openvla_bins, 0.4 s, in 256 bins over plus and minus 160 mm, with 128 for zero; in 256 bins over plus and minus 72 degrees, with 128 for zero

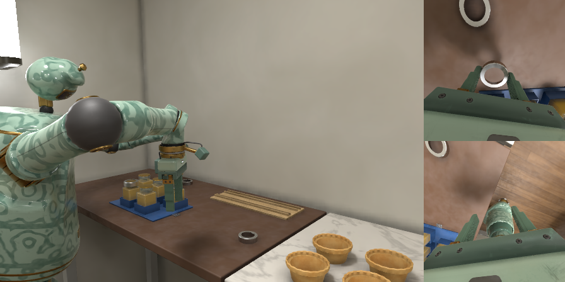R -98 159 855, 2 99 14, -15 15 -98, 72. L -184 165 1476, 2 99 14, 50 11 -86, 56. Base. Camera 435, -2 -99 -14

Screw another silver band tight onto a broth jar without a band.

128 128 128 128 128 128 168 118 97 65 128 103 125 106 128 128 128
